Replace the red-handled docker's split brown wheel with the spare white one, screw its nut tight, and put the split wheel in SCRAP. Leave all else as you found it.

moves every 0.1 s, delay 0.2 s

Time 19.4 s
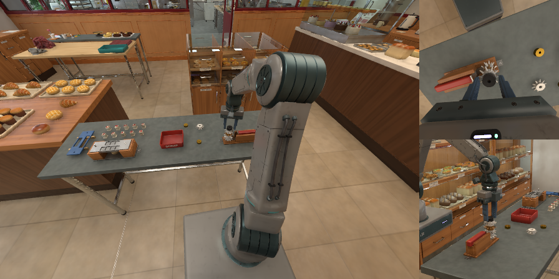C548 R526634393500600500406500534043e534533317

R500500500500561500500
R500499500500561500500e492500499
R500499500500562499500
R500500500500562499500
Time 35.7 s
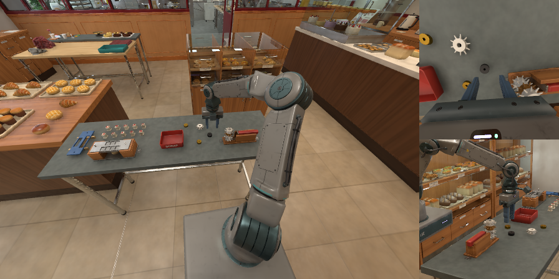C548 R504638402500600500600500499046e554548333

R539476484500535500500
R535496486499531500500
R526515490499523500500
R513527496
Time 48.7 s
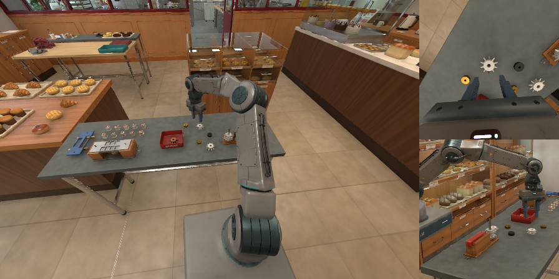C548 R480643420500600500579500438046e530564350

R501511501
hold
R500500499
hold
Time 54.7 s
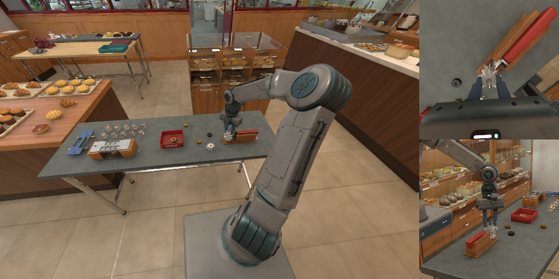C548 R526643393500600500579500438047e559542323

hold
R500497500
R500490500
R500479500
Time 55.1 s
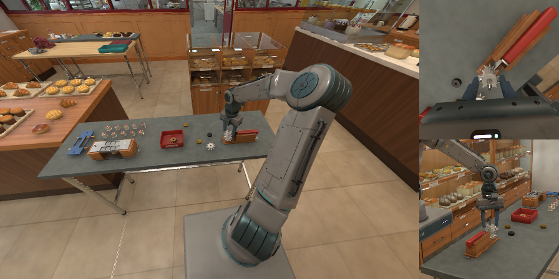C548 R526642393500600500578500438047e558542323

R500469500
R496465498
R489468493
R477482488
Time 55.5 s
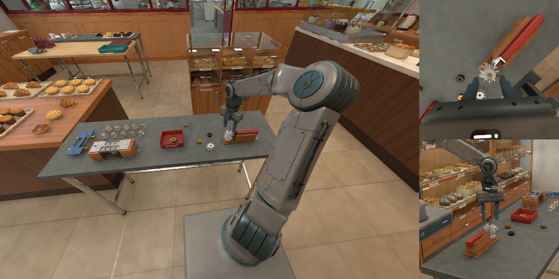C548 R524630393500600500579500438047e557538318

R465504482
R458520478
R457526478
R464528481
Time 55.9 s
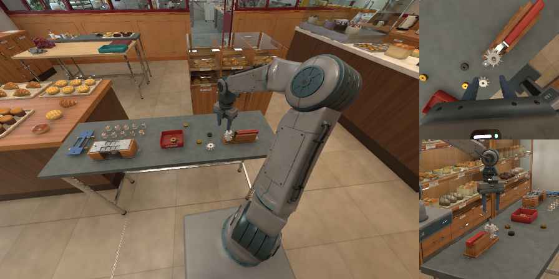C548 R512631386500600500578500438047e551535316

R473530486
R484529491
R492526495
R497520498
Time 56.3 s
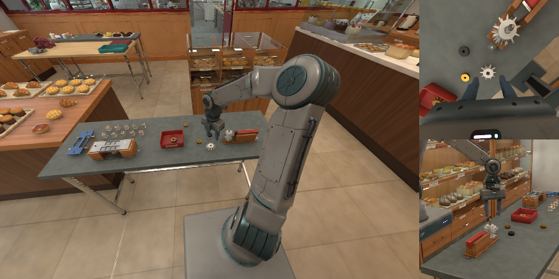C548 R500644380500600500578500438047e546537321

R499511500
hold
R501501500
hold
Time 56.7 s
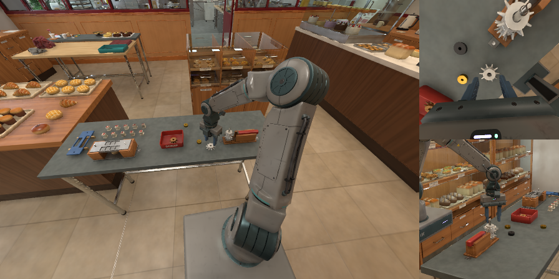C548 R499648379500600500578500438047e546539324

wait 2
R500507500
R500515500
R500520500
R500518500
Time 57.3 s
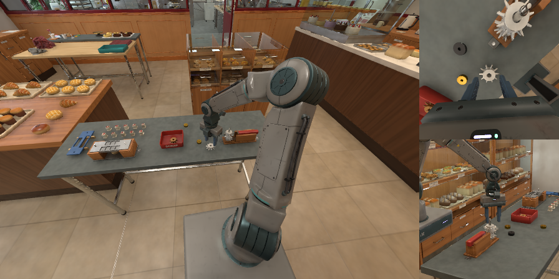C548 R500651379500600500578500438047e546540326

R500512500
R500506500
hold
hold
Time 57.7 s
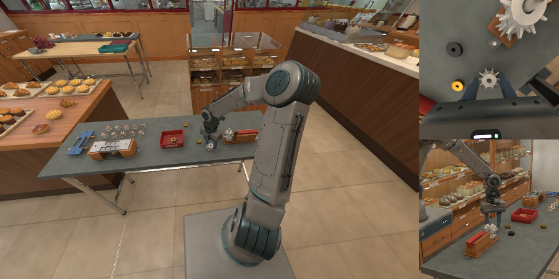C548 R500657379500600500578500438047e545542329

R500500500500500500460
R500500500500500500460
R500500500500500500460
R500501500500500500490
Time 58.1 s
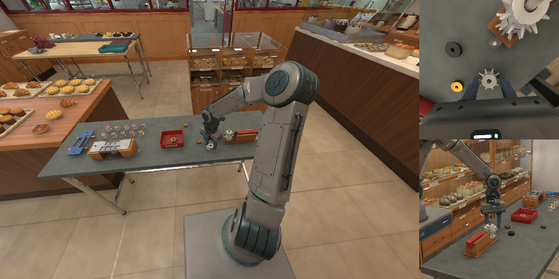C548 R499657380500600500578500438031e545542329

R500501500500500500490
R500501500500500500490
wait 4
R500494500
R501485500
R502473501
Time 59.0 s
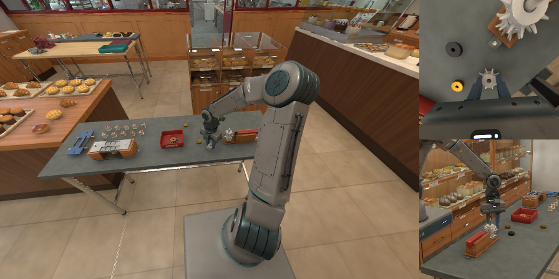C548 R500655379500600500578500438031e545542328

R504464502
R509460505e508489482
R515459508499500500500e509491483
R525459514
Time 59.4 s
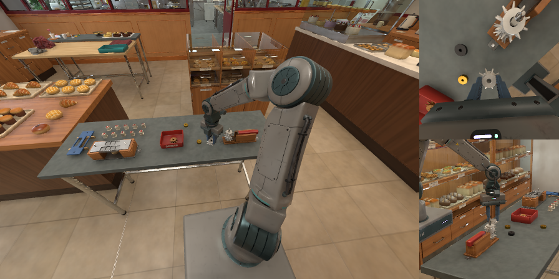C548 R502643380500600501579501438031e547537321

R531460517
R535460519
R536463519
R534473518
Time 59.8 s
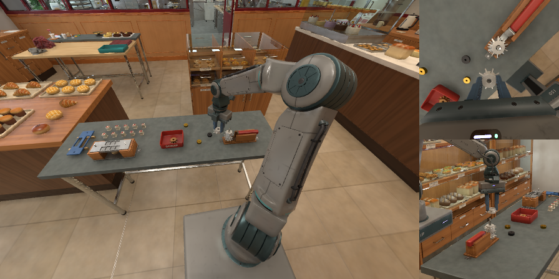C548 R513625387500600500578500438031e551534315

R529487515
R519504510
R508516505
R502516501
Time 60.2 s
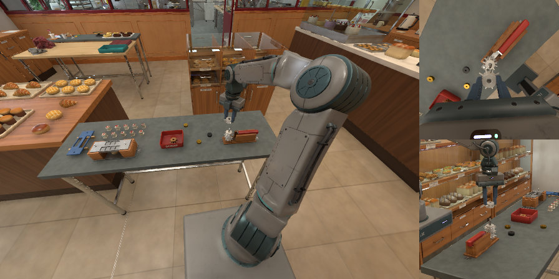C548 R525619393499600500578500438031e555535314

R500508500
hold
hold
hold
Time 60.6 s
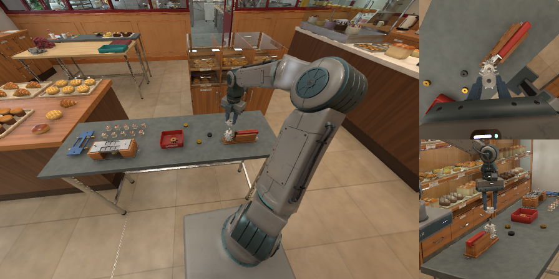C548 R526623394500600500578500438031e556536316

R500506500
R499512500
R500516500
R500516500
R500514500
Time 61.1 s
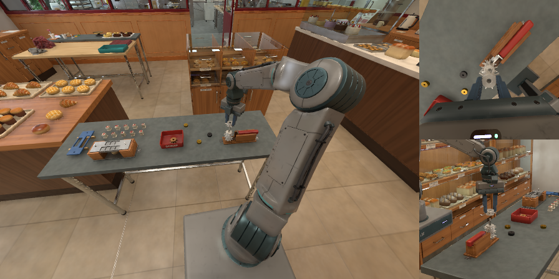C548 R526627393500600500578500438031e556537317

R500512500
R500511499
R500511500
R500512500
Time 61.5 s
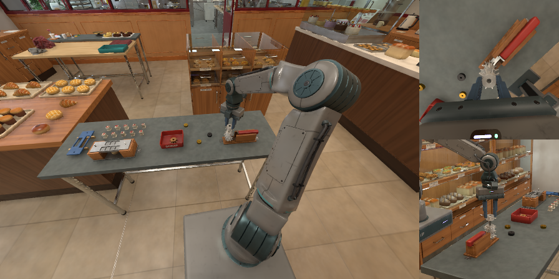C548 R526633393500600500579500438031e557539319

R500513500
R500509500
R500505500
hold
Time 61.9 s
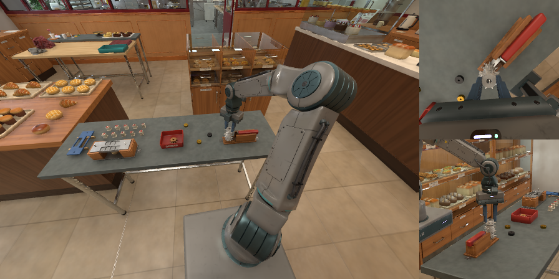C548 R526638394500600500578500438031e557540321

hold
R500502500500500499516
hold
hold
hold
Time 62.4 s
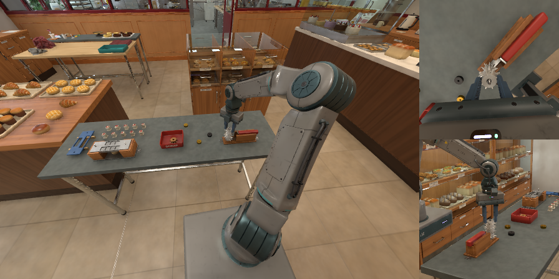C548 R526638394500600500578500438047e557540322

R500497500
R500490500
R499480500500499500500
R498470500500498500500
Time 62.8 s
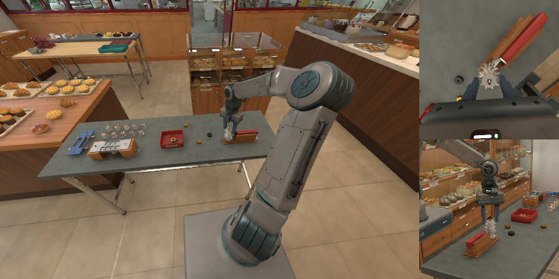C548 R526636394500600500578500438047e557540321

R490472504500489500500e500498496
R478486509500475500500
R466504515500463500500
R459517517500456500500
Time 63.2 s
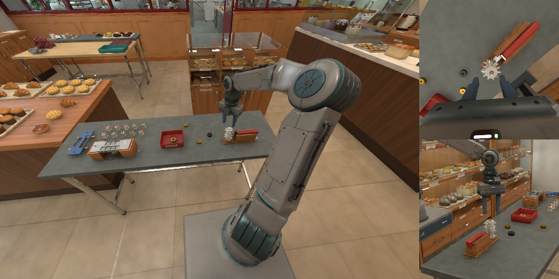C548 R521627395501600500588500453047e557539320

R458525516500454500500
R461528515500457501500
R469529512500466501500
R478530508500477500500
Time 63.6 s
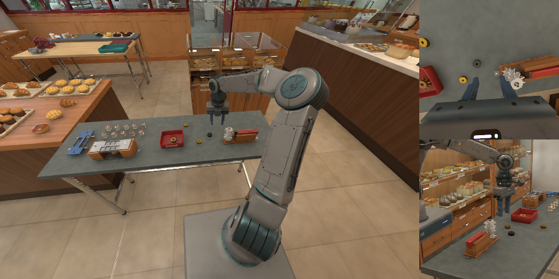C548 R503637402500600500598500520047e555550335

R488528504500487500500
R494525502500494500500
R499519501
R499510500
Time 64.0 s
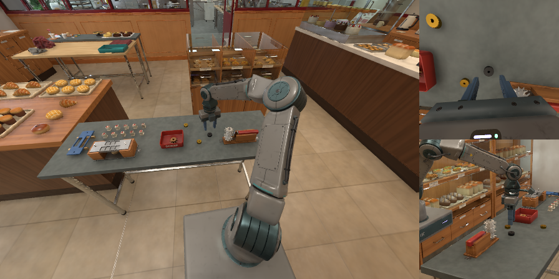C548 R498649404501600500593499537047e553558343

R500504500
hold
hold
hold
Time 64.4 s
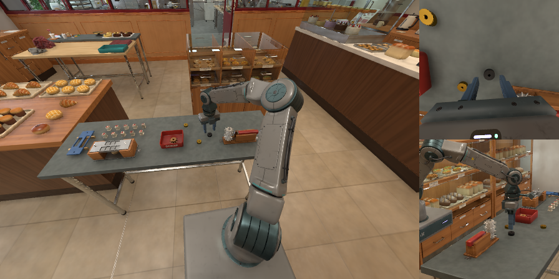C548 R498650404501600500593499537047e552559344

R500507499500499501500
R501515499
R501519500
R500517500
R499512500
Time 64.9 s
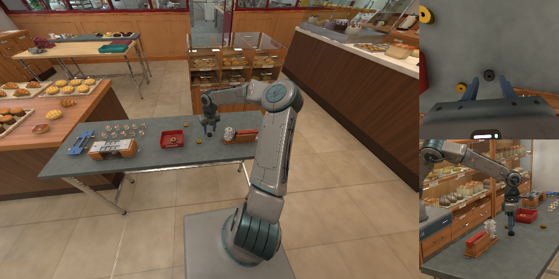C548 R498654404500600500593500538047e553561345

R500506500
hold
hold
R500500500500500500460
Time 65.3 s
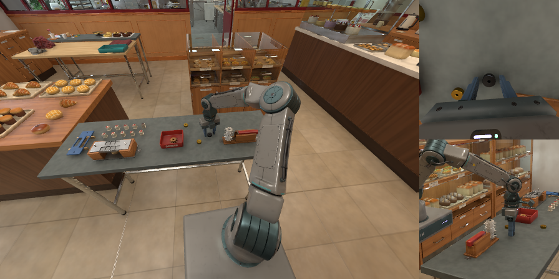C548 R498659404500600500593500538047e553562346

R500500500500500500460
R500500500500500500468
hold
hold
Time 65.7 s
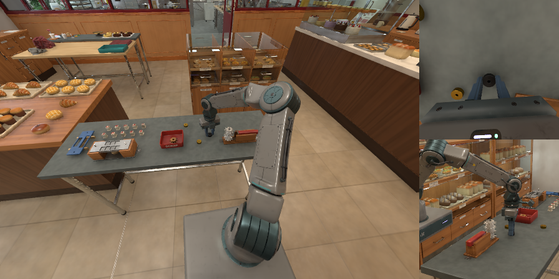C548 R498659404500600500593500538028e553562346

hold
R500493500
R501484500
R502473499
R504465498e506486488
R510461496500501500500
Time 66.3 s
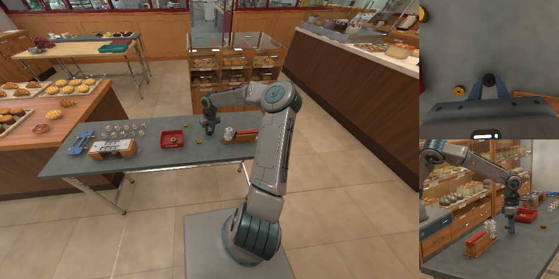C548 R498653404500600500593500538028e553560344

R518459493
R527459490500501500500
R534459487500501500500
R537460486500502500500
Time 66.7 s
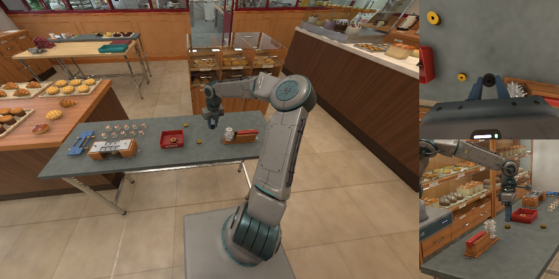C548 R507634401500600501593500537028e558551335

R536461486
R534470486499501500500
R531483488499501500500e518495479
R521501493e521506493
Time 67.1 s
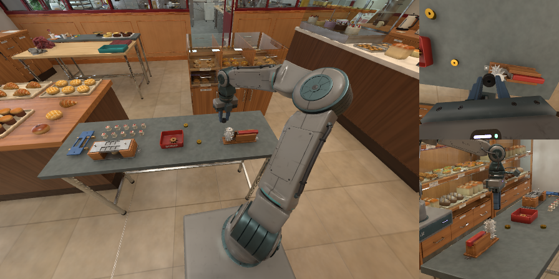C548 R522620395499600501594500535028e564543321

R510514497e515510502
R502515499
R500508500
hold
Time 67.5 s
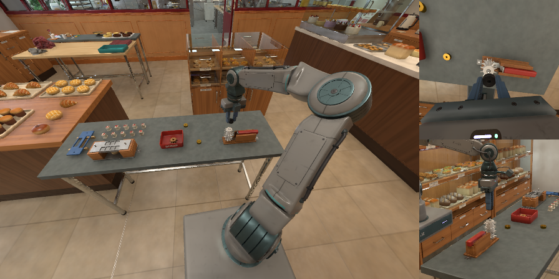C548 R526623393500600500594500534028e570545319

hold
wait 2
R499505500
R498511500
R499516500
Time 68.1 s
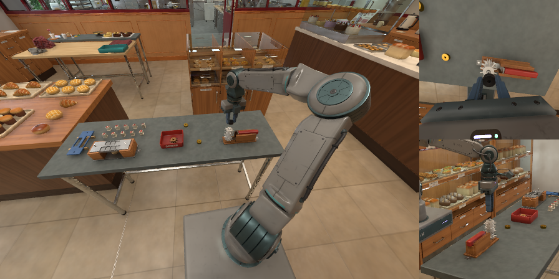C548 R526624394500600500594500534028e570545320

R499517500
R500514500
R500510500
R500507500
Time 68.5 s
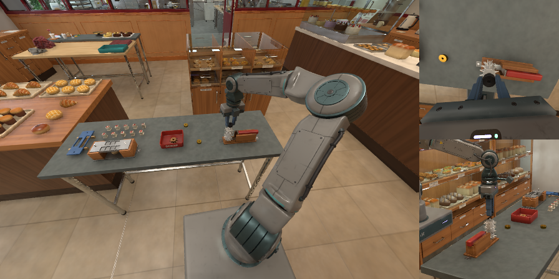C548 R525630394500600500594500534028e571547322

R500507500
R500505500
R500503500
hold
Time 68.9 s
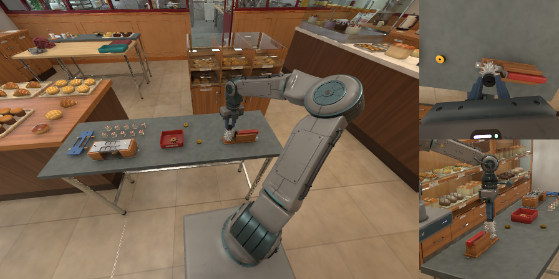C548 R526633394500600500594500534028e571548323

R500502500500501500500
hold
hold
R500502500500513500500
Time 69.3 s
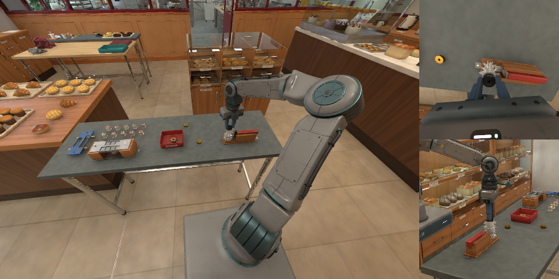C548 R525633394500600500594500534028e571548323

R500502500500528500500
R500501500500544500500
R500501500500554500500
R499501499500560499500
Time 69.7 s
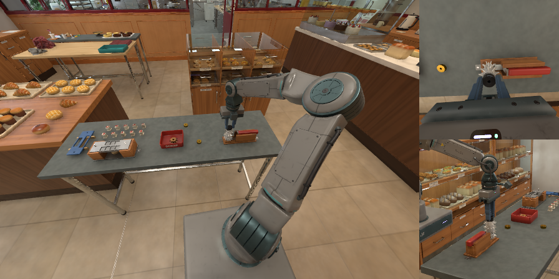C548 R526633394500600500600500499028e567544322

R499501499499560500500
R499501499499560500500e482490497
R500501500500560500500
R499501500500560499500
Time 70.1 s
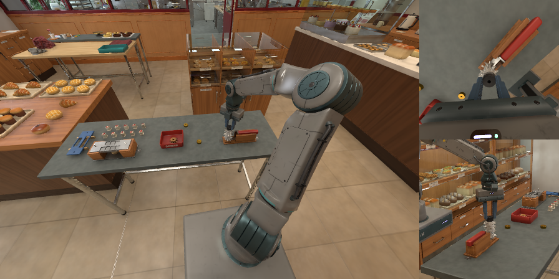C548 R526633393500600500564500423028e558539320

R499501500500560499500
R499501500500560500500
R499501500500560500500
R499501500500560500500
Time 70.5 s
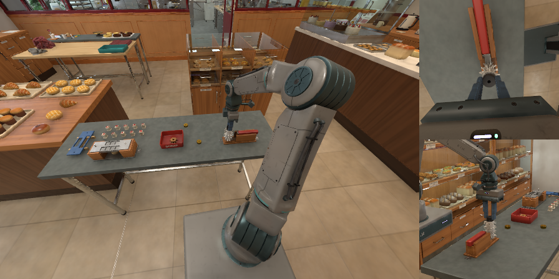C548 R526634393500600501473501404028e550536318

R499501500500560500500e487497499
R499501500500560500500
R499501500500560500500
R499501500500560500500
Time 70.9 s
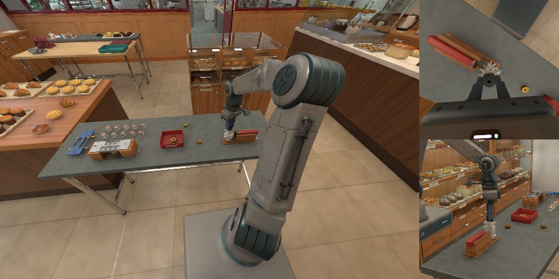C548 R525633393500600500414500449028e544534317

R499501500500560500500
R500501500500560500500
R500501500500560500500
R500501500500560500500
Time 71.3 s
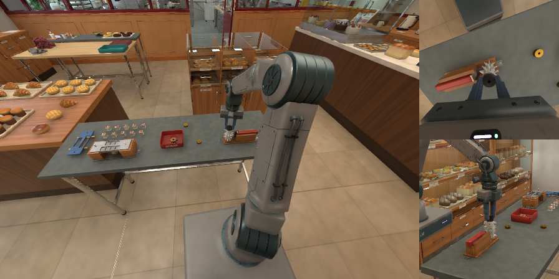C548 R525633393500600500405500532028e538533317

R500501500500560500500e491500501
R500501500500560500500
R500501500500560500500
R500501500499560499500
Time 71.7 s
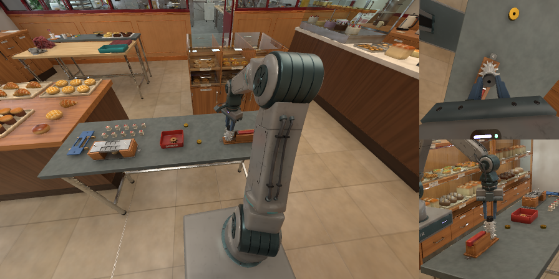C548 R525633393500600501473499596028e533532316

R500501500499560499500
R500501500500560499500
R500501500500560500500
R500501500500559500500
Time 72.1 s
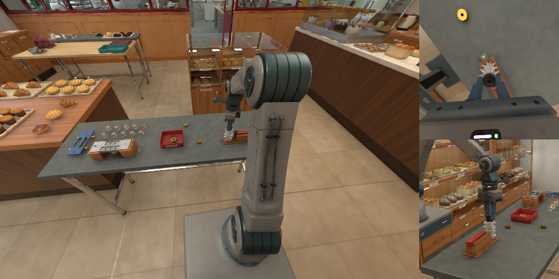C548 R525634393500600500547500588028e528532316

R500501500500556500500e493501501
R500501499499544500500
R500501499499529500500
R500501500500515499500
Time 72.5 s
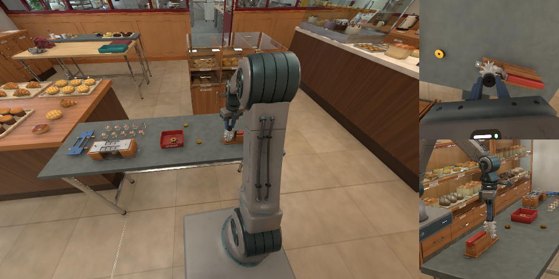C548 R525634394499600500595500531028e525533316

R500501500500505500500
hold
hold
R500501500500499500515
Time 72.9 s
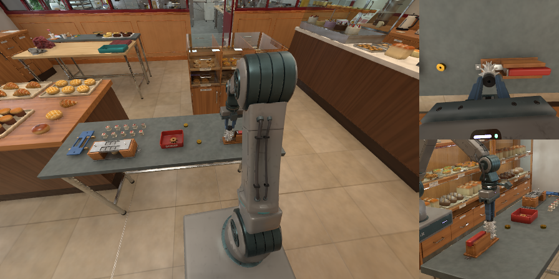C548 R525634394500600500598500518028e524533316

hold
hold
hold
R500500500500498500500
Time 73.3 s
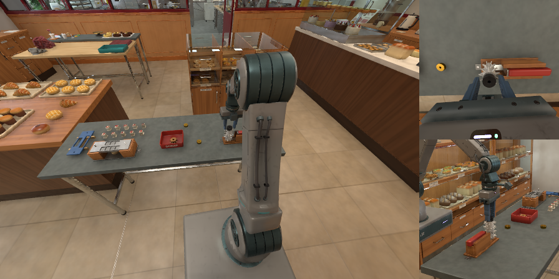C548 R525634393500600500598500518043e524533316

R500500500500486500500
R500500500500471500500
R501500500500456500500
R500500500500445500500
R500499500500439501500
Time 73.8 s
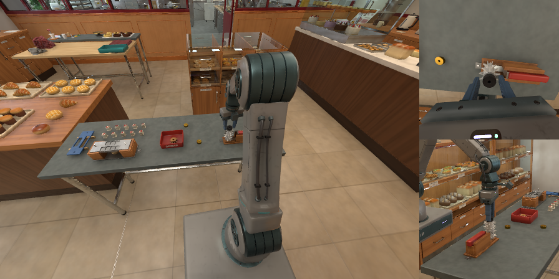C548 R525634393500600500589500545043e526533316

R500499500500438501500
R500500500500439500500
R500500500500439500500
R500500500499438501500e515501501
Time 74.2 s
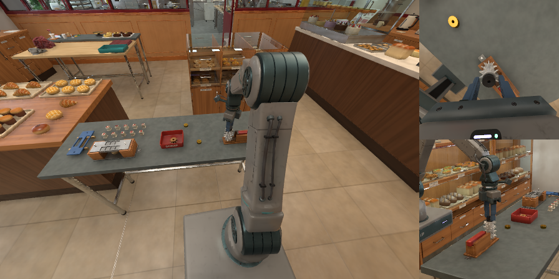C548 R525634393500600500513500599043e530532316

R501500500499438501500
R500500500500438501500
R499500500500439500500
R500500500500439500500
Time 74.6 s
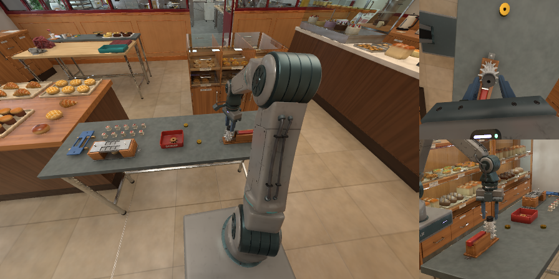C548 R525634393500600500440500580043e535533317

R501500500500438501500
R500500500500438501500e516502501
R500500499500439500500
R500500500500439500500
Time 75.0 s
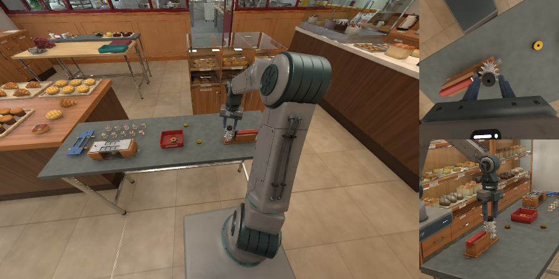C548 R526634393500600500400500503043e541534317

R500499500500438500500
R500499500500438501500
R500500500500439501500e518506502
R500500500500439500500
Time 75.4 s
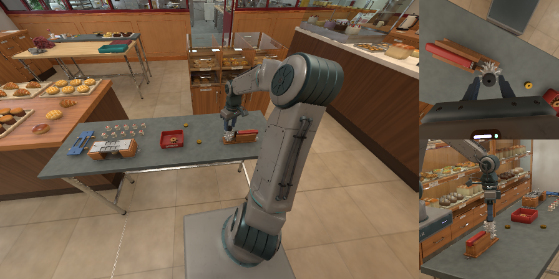C548 R525634393500600500443500418043e547535318

R500500500500438500500
R500500500500438500500
R500500500500439500500e522508504
R500500500500439501500
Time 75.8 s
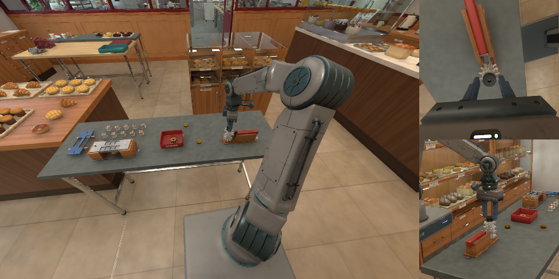C548 R525633393500600500518500402043e554537319

R500500500500438501500
R501500500500438500500
R500500500500440500500
R500500500500445500500
